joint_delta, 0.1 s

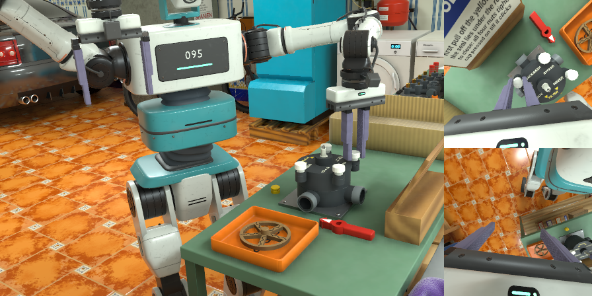R joints -9 132 45 121 -39 91 -128, 290 -234 308, 0 0 -100, 0 100 0, 128. L joints 103 51 -100 98 98 -88 -140, 477 267 114, 0 0 -100, -11 -99 0, 25. Torso joints 360. Camera 1325 -416 528, -87 35 -34, 40 91 -7

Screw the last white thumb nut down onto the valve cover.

L506499491499504505344510
